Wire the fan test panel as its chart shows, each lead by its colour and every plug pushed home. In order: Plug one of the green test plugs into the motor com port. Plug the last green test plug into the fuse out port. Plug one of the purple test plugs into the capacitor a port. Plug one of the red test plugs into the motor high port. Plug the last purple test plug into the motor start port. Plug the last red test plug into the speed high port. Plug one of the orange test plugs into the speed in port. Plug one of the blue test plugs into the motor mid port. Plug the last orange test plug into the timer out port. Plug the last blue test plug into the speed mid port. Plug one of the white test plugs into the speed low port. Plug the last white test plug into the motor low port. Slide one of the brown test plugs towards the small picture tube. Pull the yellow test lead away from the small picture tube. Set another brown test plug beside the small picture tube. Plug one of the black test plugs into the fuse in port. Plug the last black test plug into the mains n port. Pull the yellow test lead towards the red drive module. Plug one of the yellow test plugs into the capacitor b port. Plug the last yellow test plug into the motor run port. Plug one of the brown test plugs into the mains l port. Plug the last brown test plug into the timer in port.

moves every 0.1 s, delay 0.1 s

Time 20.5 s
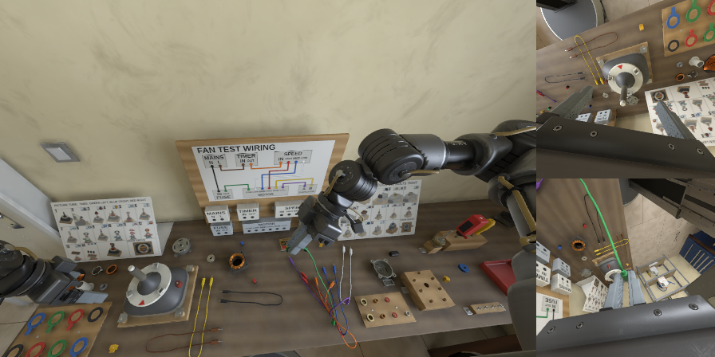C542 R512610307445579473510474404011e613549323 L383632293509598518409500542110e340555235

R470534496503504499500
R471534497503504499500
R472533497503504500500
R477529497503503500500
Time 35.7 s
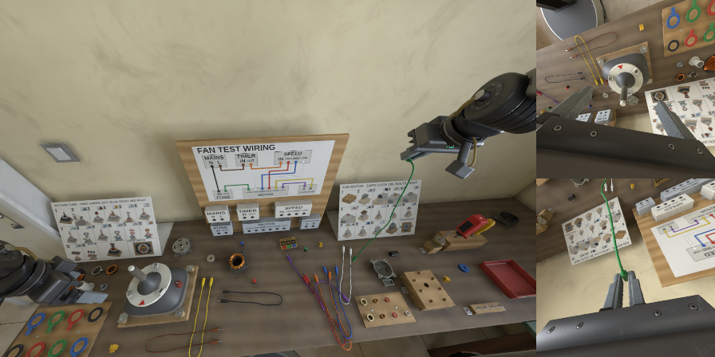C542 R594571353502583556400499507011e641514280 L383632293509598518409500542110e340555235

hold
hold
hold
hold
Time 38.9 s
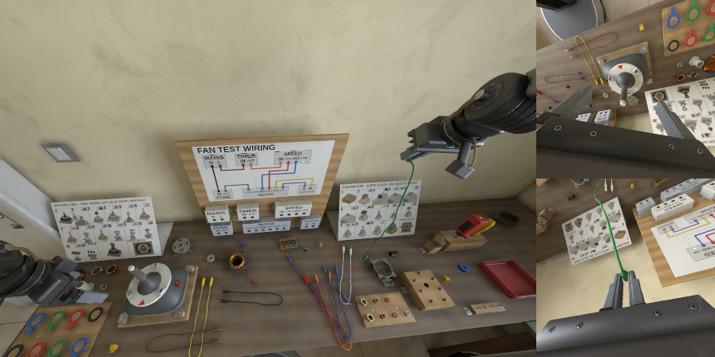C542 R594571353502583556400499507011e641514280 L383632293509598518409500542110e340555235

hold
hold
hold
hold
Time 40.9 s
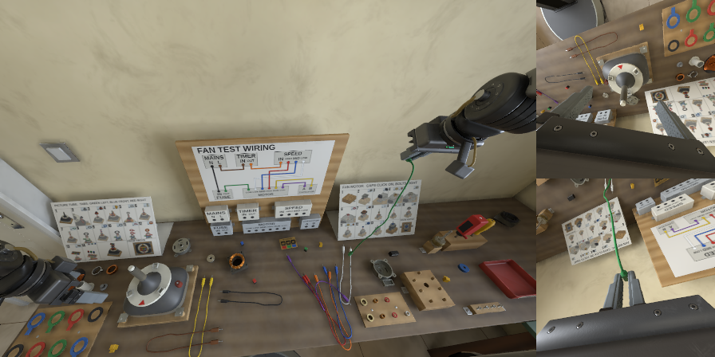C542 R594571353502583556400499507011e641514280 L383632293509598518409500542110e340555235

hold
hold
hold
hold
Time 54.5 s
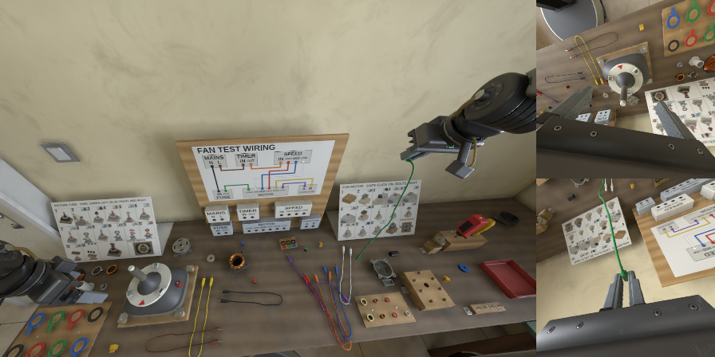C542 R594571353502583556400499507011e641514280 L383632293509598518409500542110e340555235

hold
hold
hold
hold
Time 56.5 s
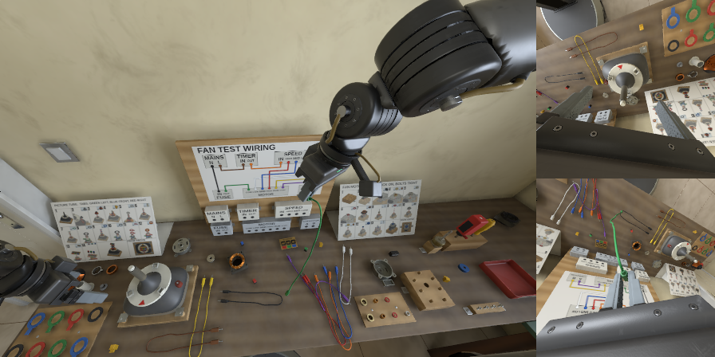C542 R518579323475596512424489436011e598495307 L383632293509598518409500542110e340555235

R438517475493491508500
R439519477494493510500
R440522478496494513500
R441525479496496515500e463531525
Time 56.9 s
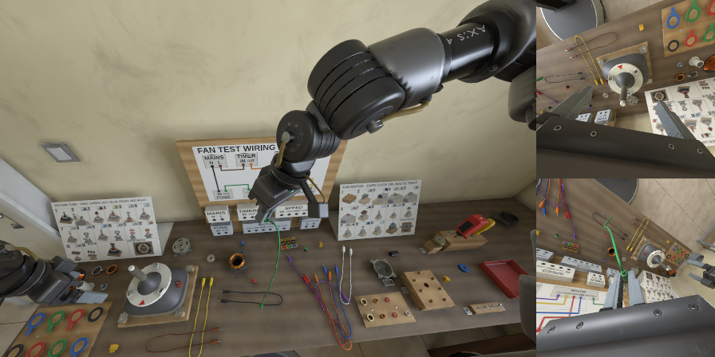C542 R494587313465594500434475429011e580500318 L384632293509598518409500542110e340555236

R443529480497498516500
R446533483498501517500
R449538485498504517500
R453544488497506516500
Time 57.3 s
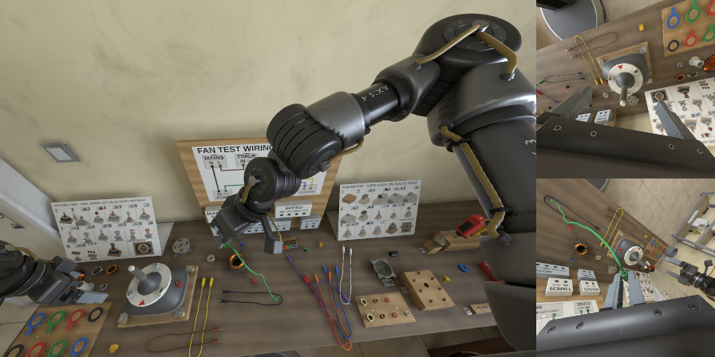C542 R471599305445584495443459429011e565515328 L383632293509598518409500542110e340555236

R459548492497509515500e472568517
R465552496497511513500e476573512
R471556501497513510500e481576508
R477559506497514507500e487574502
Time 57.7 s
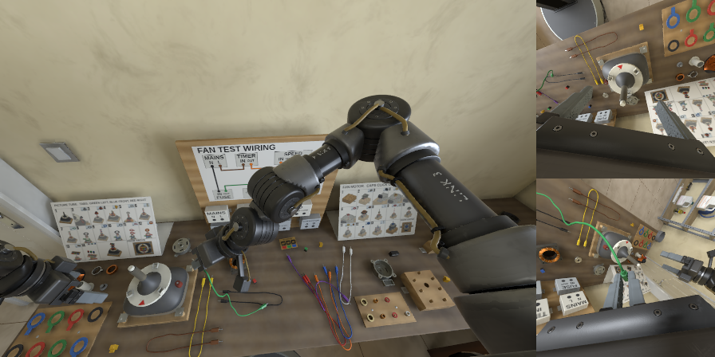C542 R455619302431572499444445437011e553542335 L384632293509598518409500542110e340555235

R484561514497516503500e490566497
R491561521497517499500e493557494
R499560529498518495500e498556491
R506556534500517492500e505560487
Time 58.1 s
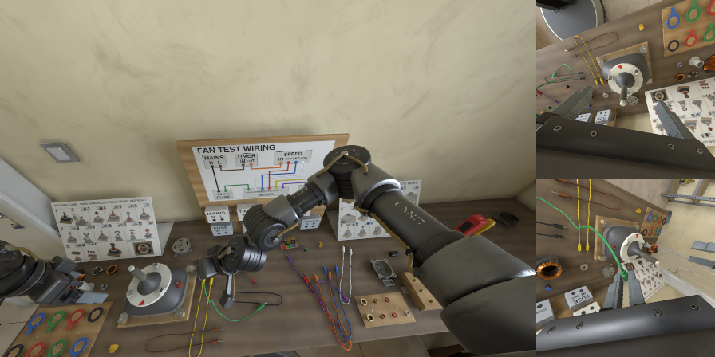C542 R448643308430570511434441453011e548569334 L383632293509598518409500542110e340555235

R514551541502517489500e511561484
R521546544503517487500e511557481
R528543546505516486500e509551479
R532540545507515485500e505540481
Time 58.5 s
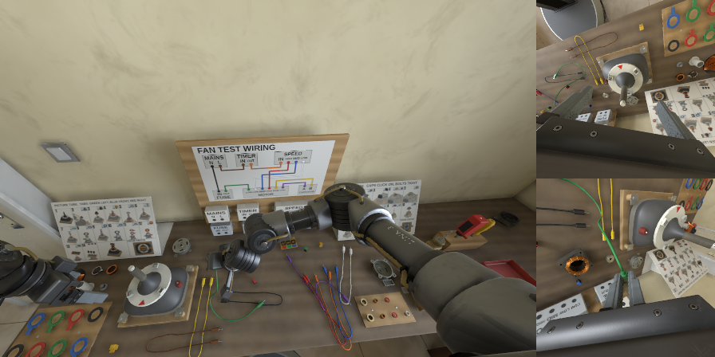C542 R454663324446579527417454469011e551592328 L383632293509598518409500542110e340555235

R535538544510514483500e500529484
R536538542512513483500e493517489
R536539541513512483500e489510492
R534540541513511484500e485506493
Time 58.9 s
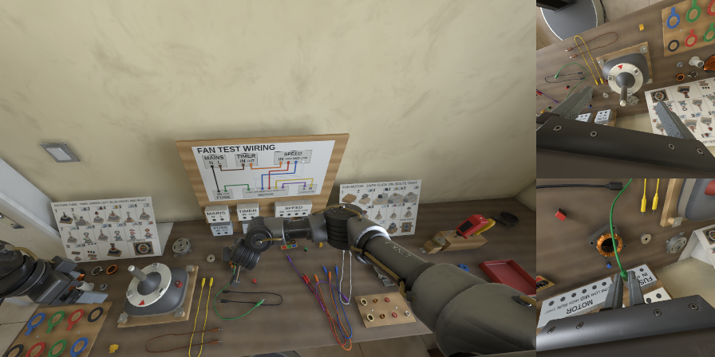C542 R467679341471584546405477481011e551605322 L383632293509598518409500542110e340555235

R528539543512509486500e479504493
R520537545511507488500
R511531542508504492500
R504523535504502496500
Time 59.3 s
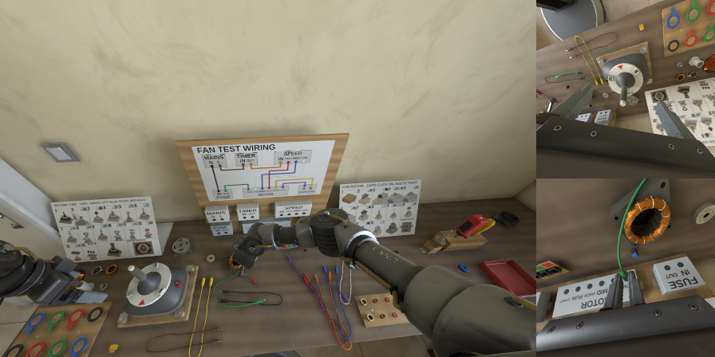C542 R477695358493579561400498491011e543607319 L383632293509598518409500542110e340555235

R500514526502501499500
R499509518
R499504511501500500500
R500502506
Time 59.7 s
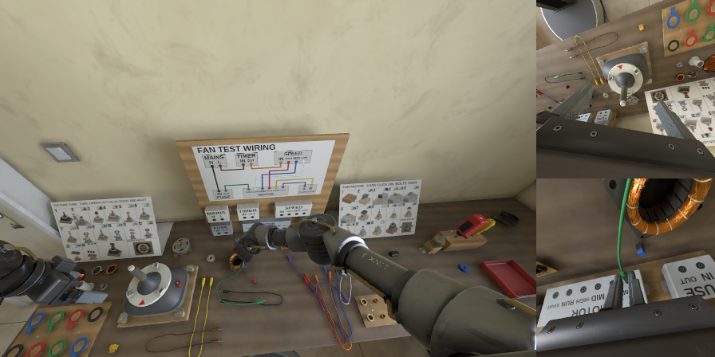C542 R477701368495578563400500492011e535609315 L383632293509598518409500542110e340555235

hold
hold
hold
hold
Re508509496
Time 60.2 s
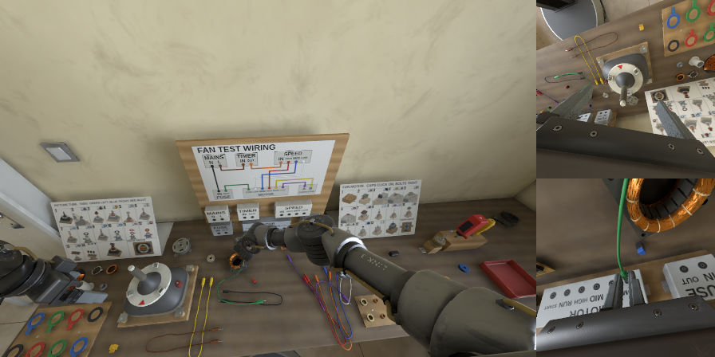C542 R477701368495578563400500492011e534609314 L383632293509598518409500542110e340555235

Re514517492
Re516520490
Re515520489
Re512520487
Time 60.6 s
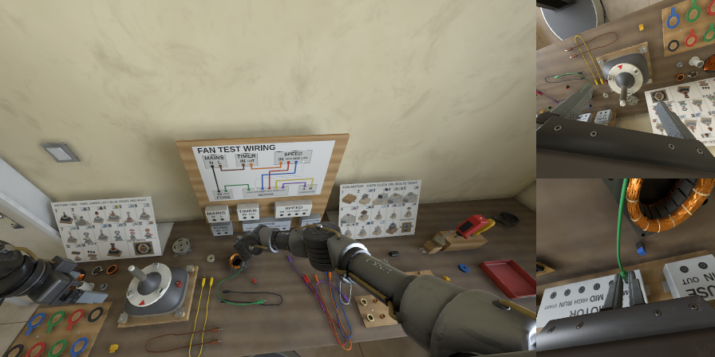C542 R477701368495578563400500492011e539614312 L383632293509598518409500542110e340555235

Re510519485
Re507518484
R501501501e503514487
R501503503e498507493
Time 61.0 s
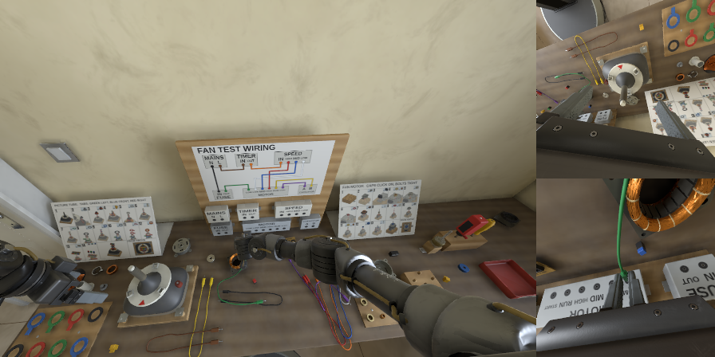C542 R477701368495578562400500492011e543622306 L383632293509598518409500542110e340555235

R500505507
R498505510501499500500
R499503512
R499501510
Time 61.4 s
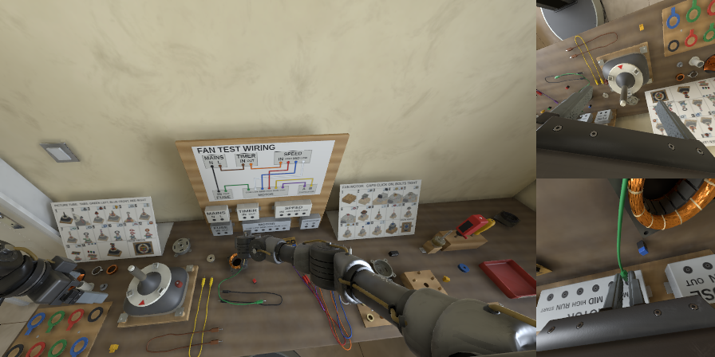C542 R477703370495578563400500492011e540623304 L383632293509598518409500542110e340555235

R500500510
R499500511
R499500515
R499500518
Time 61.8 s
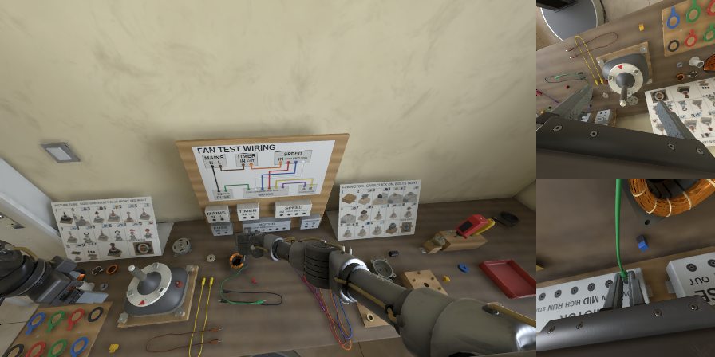C542 R477703375495577563400500491011e536621305 L383632294509598518409500542110e340555236

R499501519
R499500516
hold
hold
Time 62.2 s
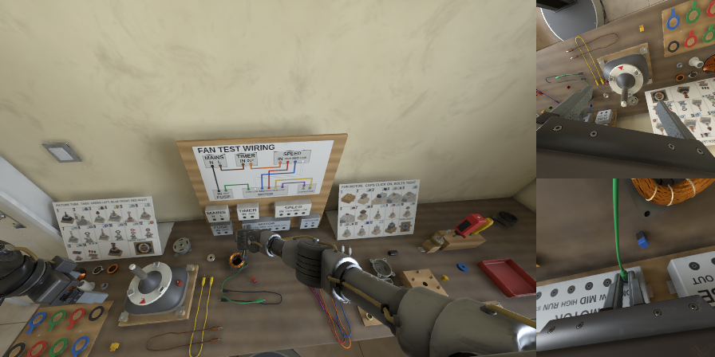C541 R476704379495579561400501491011e530619306 L383632294509598518409500542110e339556238

hold
R499500518
R499500520
hold
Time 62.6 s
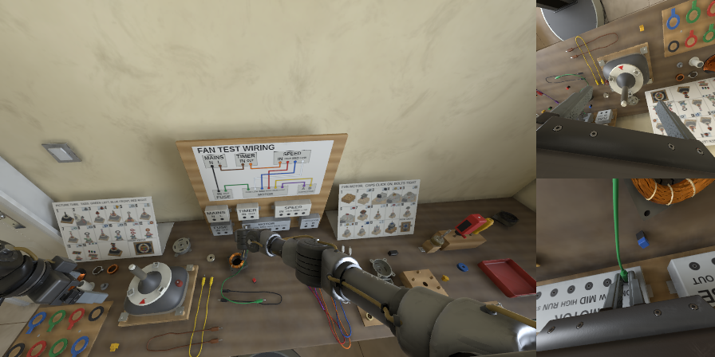C542 R476704379496579561400501491011e530619306 L383632294508598518409500542110e339556237

hold
hold
hold
hold
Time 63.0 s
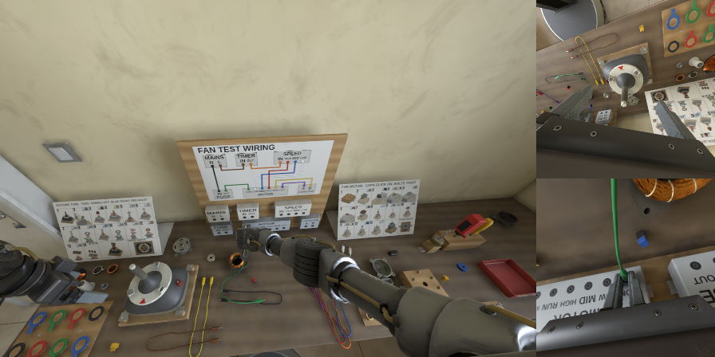C541 R476704379496579561400501492011e529618306 L383632294509598518409500542110e339556238

R500500510
R500500503
R500500500503500501500
R500500498502500501517
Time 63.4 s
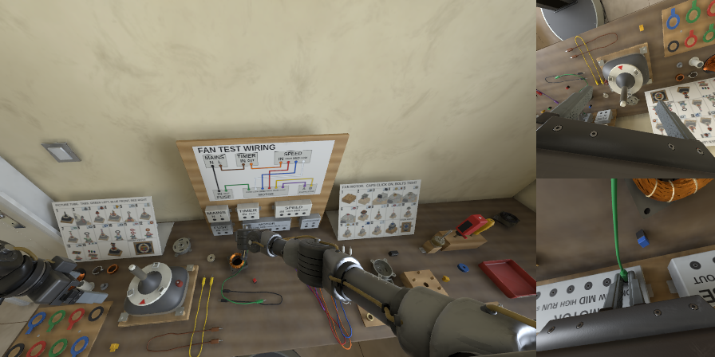C542 R477703377496578562400501492011e534620305 L384632293509598518409501542110e340555236

hold
hold
hold
hold
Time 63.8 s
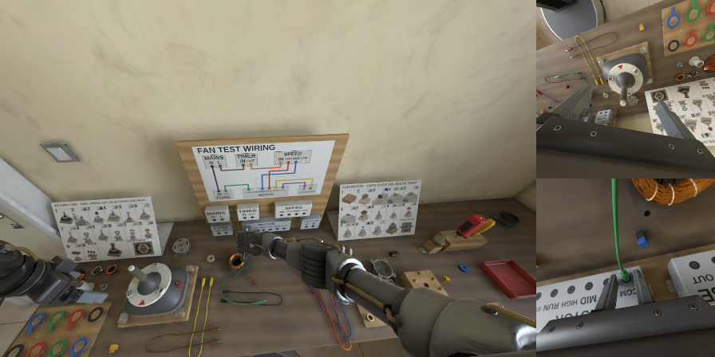C542 R477703377495577563400500492028e534621304 L383632293509598518409500542110e340555236

R501500500
hold
hold
hold
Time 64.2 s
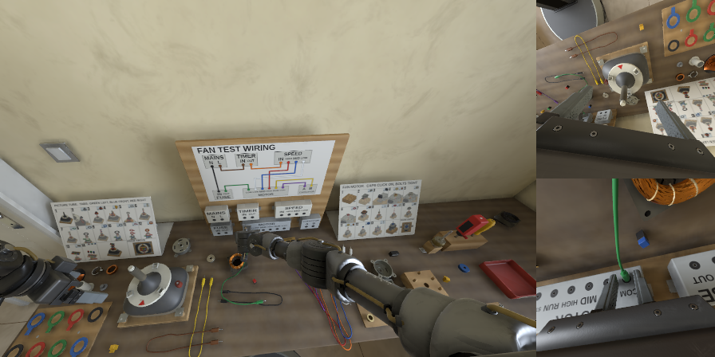C542 R477703376495577563400500492028e535621304 L383632293509598518409500542110e340555235

hold
R501495493 L505506503499502498460
R503488486 L512514507499505497460
R512482476501499501500e545509507 L522524512498510495460
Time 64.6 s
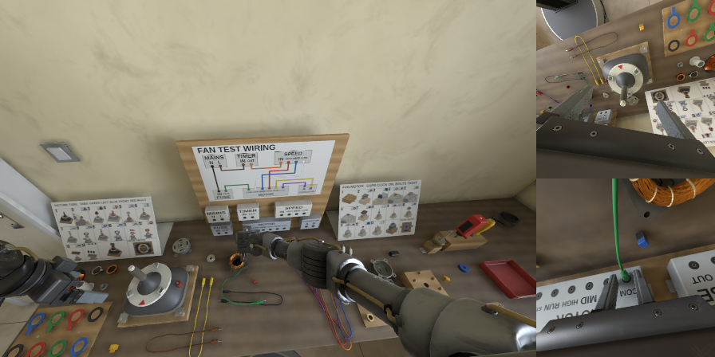C542 R477703375495577563400500492028e537621304 L384633294510598517410502543110e340555236

R523480470501497502500e559509507 L530531516498513493460
R539486470502495502500e571507506 L538537517499515491460
R551492474503493503500e576501504 L544539517500516491460
R559495478504493503500e576492504 L549539514502517491467
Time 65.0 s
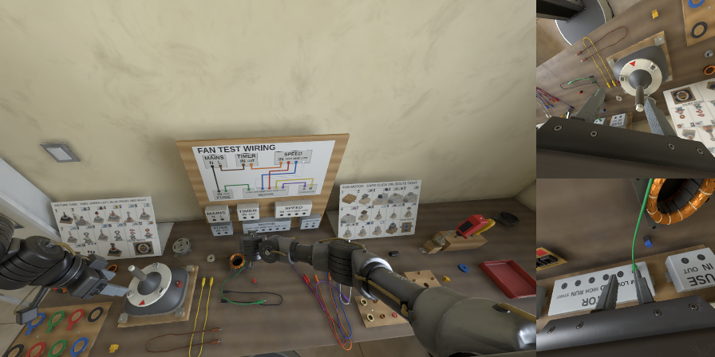C542 R485695365491576564401498488028e559625307 L395645299521597512418511557061e342555250

R561493481504493502500e572484504 L552536511504516491500
R561490484503493500500e567478503 L554535506505515491500
R560485486503494499500e563474501 L556532504506514492500
R558478488502494498500e559471499 L557530502507512493500
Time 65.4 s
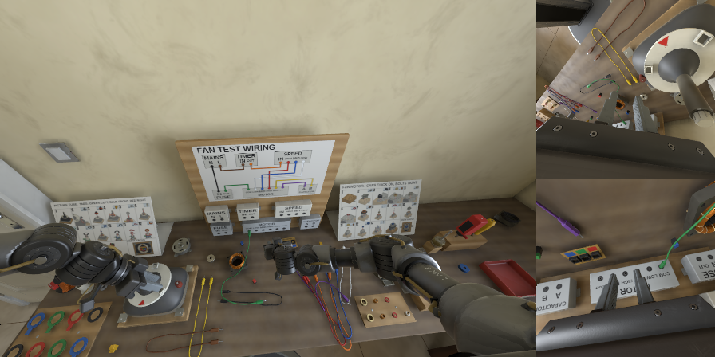C542 R509692356483572567402497478028e588619308 L415660304535593509435517574028e347562269

R558473489501495497500e558469495 L559529500508512493500
R555468490500496495500e555467492 L558527499508511493500
R554465489499496494500e553466488 L559527499508511493500
R551462487497496494500e550463486 L559528499508511493500
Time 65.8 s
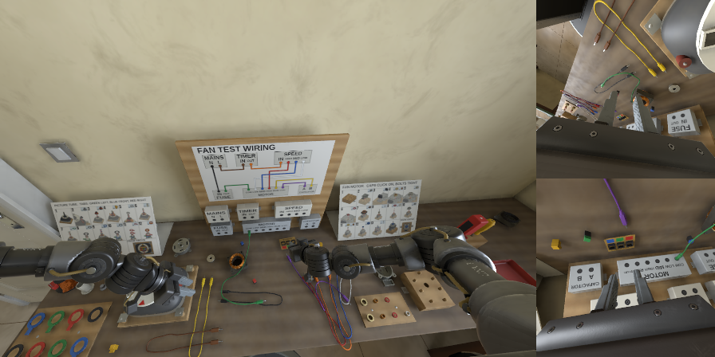C542 R532682351481572567404501471028e611607306 L438673304545589511450515586028e357575283

R550461486496497494500e545460485 L559528499508511494500
R549461484495497493500e538455489 L558529499508511494500
R549462482493496493500 L558529500508510494500
R549464479491496493500 L556530501507510493500e541539513
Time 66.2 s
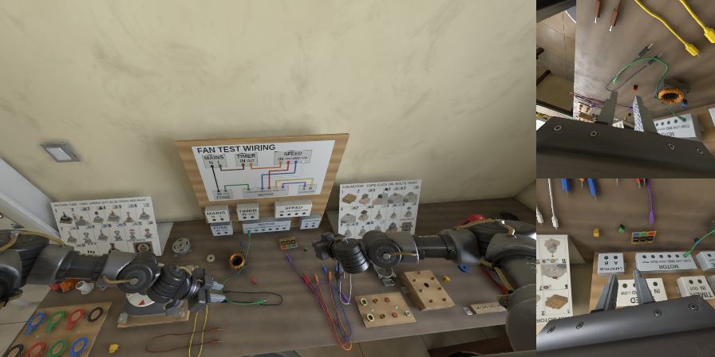C542 R552666345484577562406508466028e630591300 L462685304554583512465509593028e371592293

R550466476490496493500 L552530501507510494500e541536510
R551468473489496494500 L542528501506508495500e536530506
R550470470487496495500 L532523501504506496500
R550471467486496495500 L521518500503504497500
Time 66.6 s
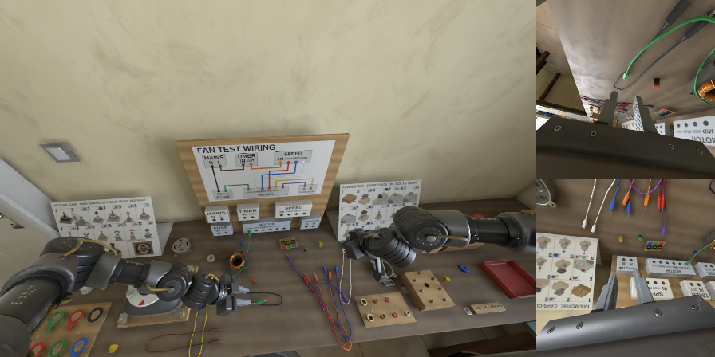C542 R572652335487585551409511459028e642572293 L483697304562577511479503598028e388607297

R549472466486495496500 L512514501
R548474465486495497500 L505509500
R545476466486495497500 L502505500
R539480470487496498500
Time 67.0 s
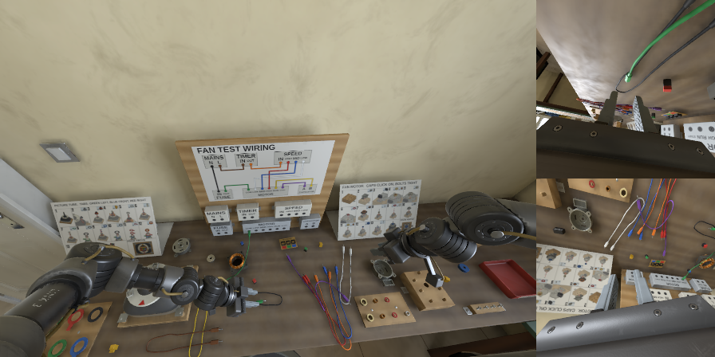C542 R591640322488593534413507451028e654560274 L489703304565575511482501598028e394612297

R531484476489497498500
R523489483492498499500
R515493489494498499500
R508496494
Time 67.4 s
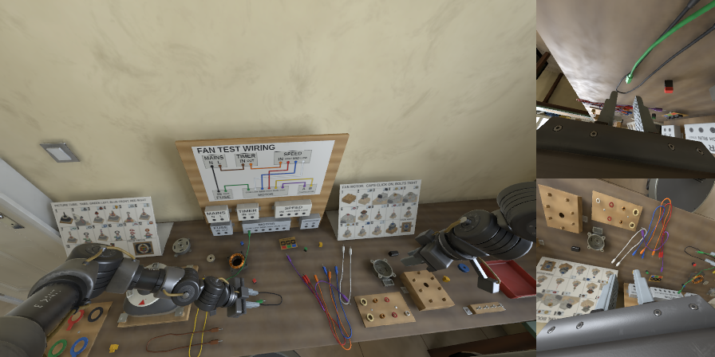C542 R604633311489597519416501446028e657556260 L489704304565575511482501598028e394613297

R504498497
hold
hold
hold
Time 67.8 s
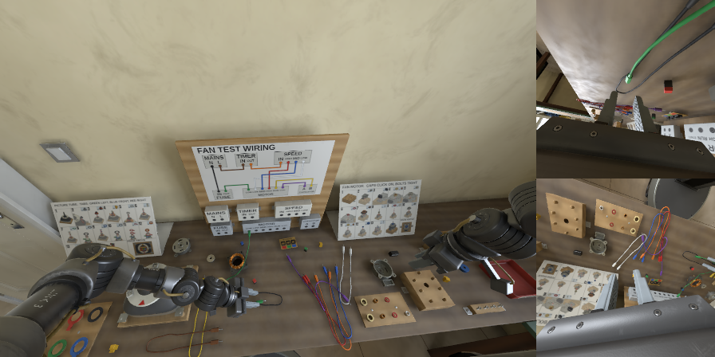C542 R607632309489598517416500445028e658556258 L489704304565575511482501598028e394613297

L502505501501500500489
L505511502501499500500
L508518501
L508522502501498499500
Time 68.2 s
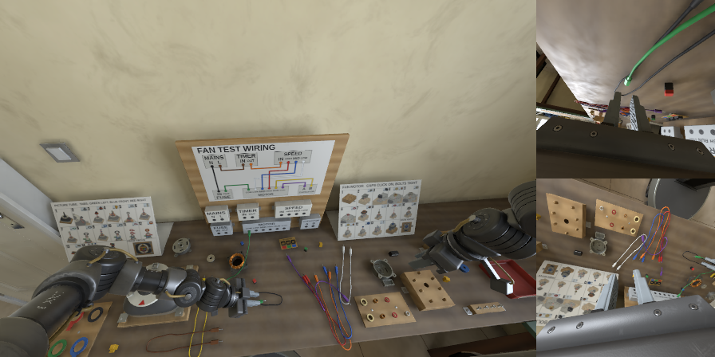C542 R607632309489598516416500446028e658556258 L491707305565575512481500598017e395614296

L505521501
L502517501
L501510501
L500506500
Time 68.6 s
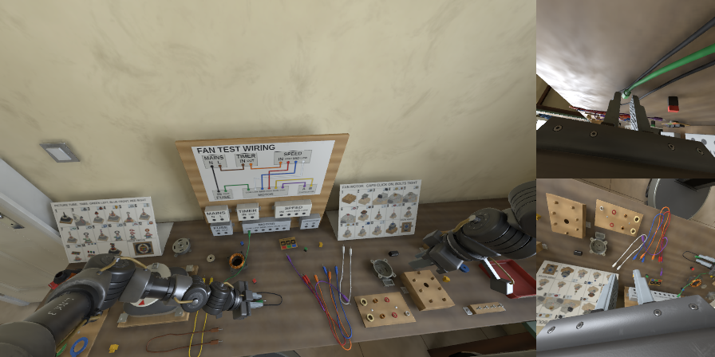C542 R607632309489598516416500446028e658556258 L493715305565575514480500598017e400620293

hold
hold
L500499500500500500483
hold
hold
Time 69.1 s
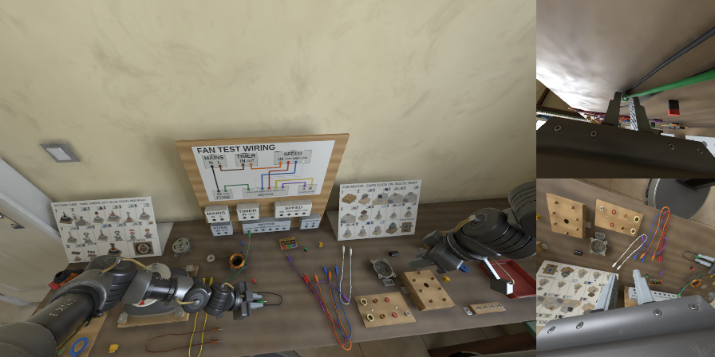C542 R607632309489598516416500446028e658556258 L493715305565575514480500598017e401621293

hold
hold
hold
hold
hold
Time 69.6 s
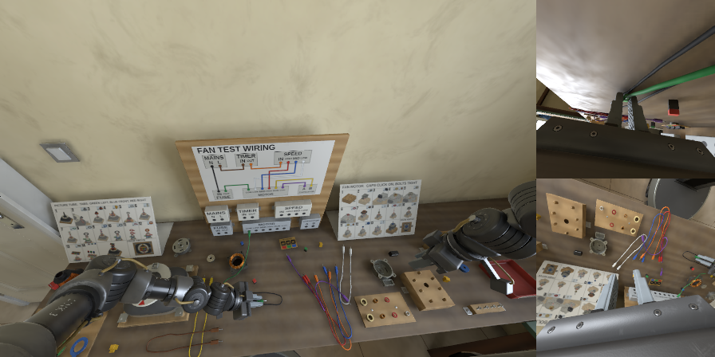C542 R607632309489598516416500446028e658556258 L493715305565575514480500598011e401621293

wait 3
L500491498500499501500e498494505
L501481498499497501500
L502469501497492503500
L502463506496486505500
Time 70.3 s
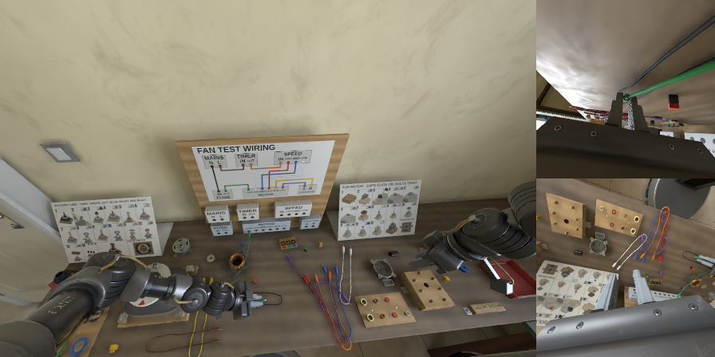C542 R607632309489598516416500446028e658556258 L493712305564575515478500598011e399619294

L500462513495479507500e495485512
L495468518495475508500e501488512
L490474524497473507500e502491510
L484478527499472507500e502493507
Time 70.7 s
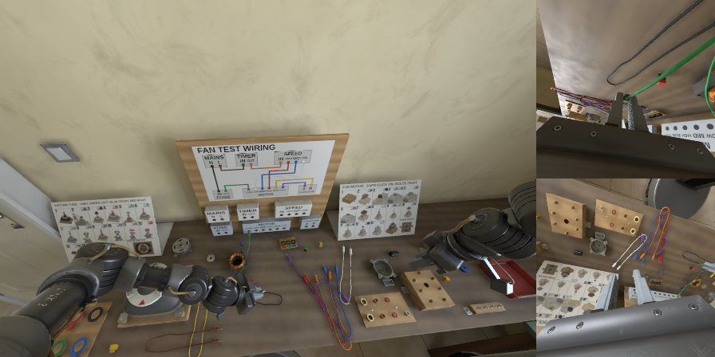C542 R607632309489598516416500446028e658556258 L492697309552582525453503588011e397613298

L477482529501472506500e500495504
L471483531504473506500e497496501
L466487533505474505500e493498498
L463488535507474503500e491499495
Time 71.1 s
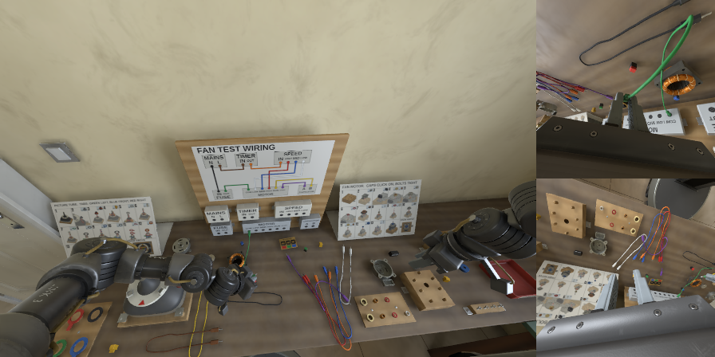C542 R607632309489598516416500446028e658556258 L484689321532585542423497564011e397610300

L461492537508474501500e489499494
L460494537508475500500e488497495
L461497540508476498500e490494499
L462500542509477496500
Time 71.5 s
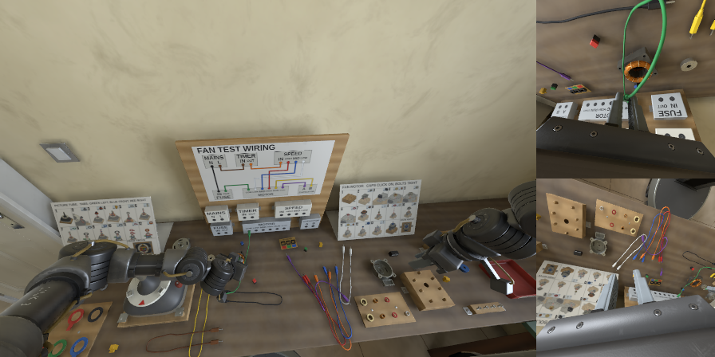C542 R607632309489598516416500446028e658556258 L468685336511580558406490532011e392610298

L465505544509478494500
L469508545508481493500
L476510541506486494500e504499503
L483511534504492496500e507500504
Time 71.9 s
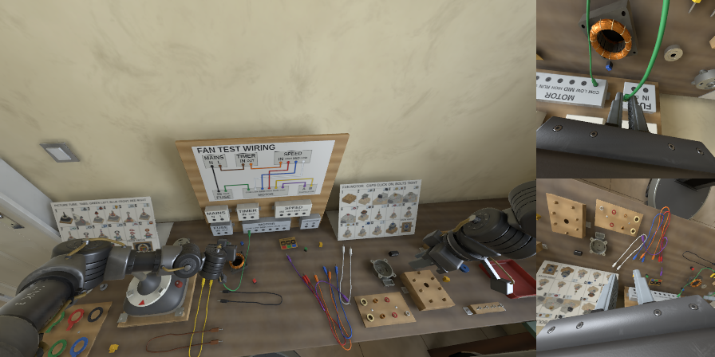C542 R607632309489598516416500446028e658556258 L455686352498574568400494503011e391608298

L490509525502496498500e507501504
L494508516501498499500
L497504509
L498502504
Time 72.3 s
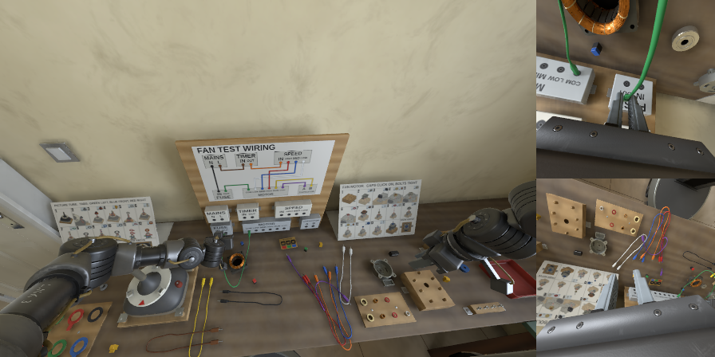C542 R607632309489598516416500446028e658556258 L448691365494570571400500492011e393609299

hold
hold
hold
L500501500503500496500
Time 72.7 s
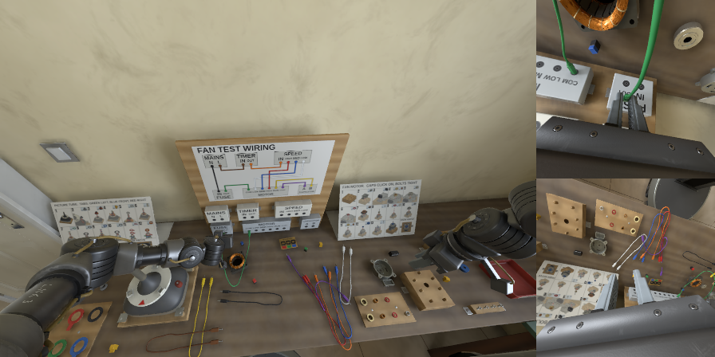C542 R607632309489598516416500446028e658556258 L448691366494570571400500492011e393609299

L500501500506499492500
L499502500508499488500
L499502500509499487500
L499502500508499488500
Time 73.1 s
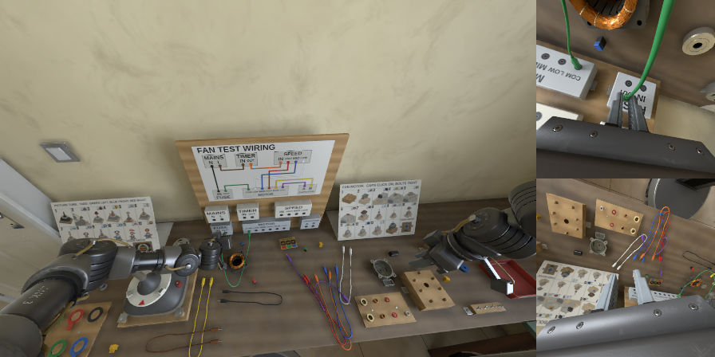C542 R607632309489598516416500446028e658556258 L448692366501565576401513491011e392609298

L500500500507499491500e500504497
L500499500504499495500
L500500500502500497500
L500500500501500499500
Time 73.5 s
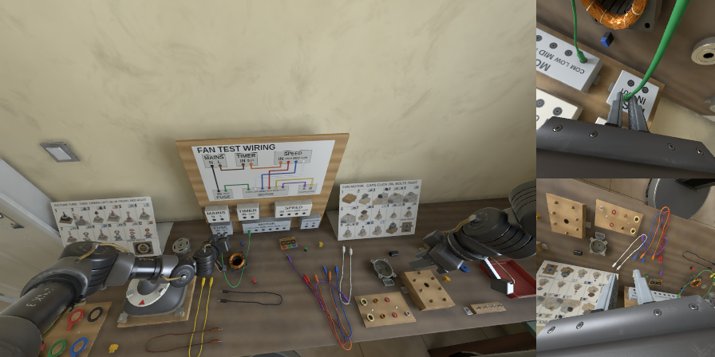C542 R607632309489598516416500446028e658556258 L448692366507558581403524491011e392610297

hold
L500500500
hold
hold
L500504500
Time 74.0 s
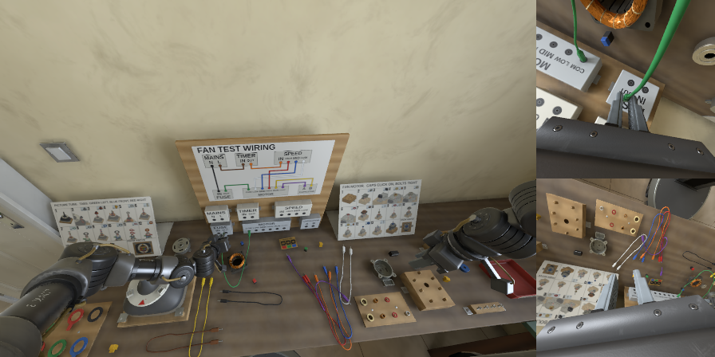C542 R607632309489598516416500446028e658556258 L448692366507557582404525491011e392611297

L500508500
L500514501
L500518502
L500520503
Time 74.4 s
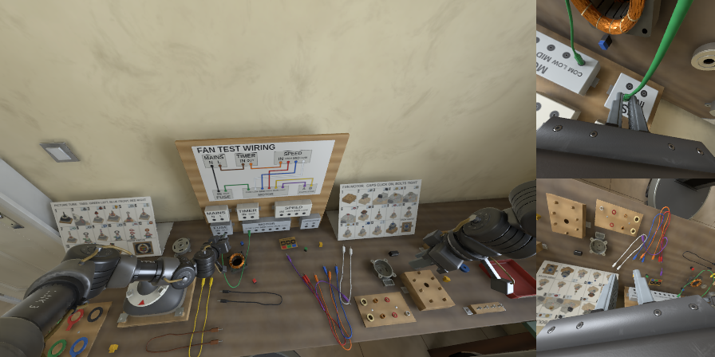C542 R607632309489598516416500446028e658556258 L448695367507558581404525491011e393613296

L499519503500499500500e513509498
L499512504
L499506505
L500502507
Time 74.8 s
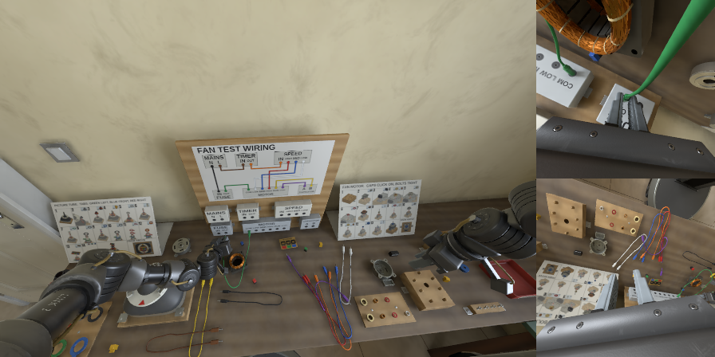C542 R607632309489598516416500446028e658556258 L448703368507557582404525491011e398617295

L500501508
L499500510
L498500513
L498500518
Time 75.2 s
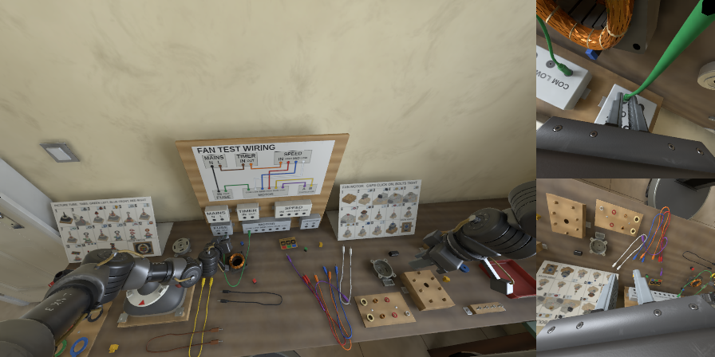C542 R607632309489598516416500446028e658556258 L448703371507557582404525491011e400617296

L498500522
L497500520
hold
R500501505499500500500
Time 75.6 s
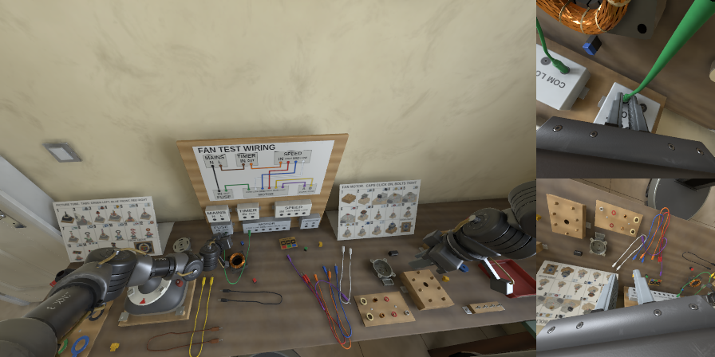C542 R607632310489598517416500446028e658556260 L447704376507558581403525491011e401617298

R500501504 L498499516
R499501504
L498500512
L499500506e502499502
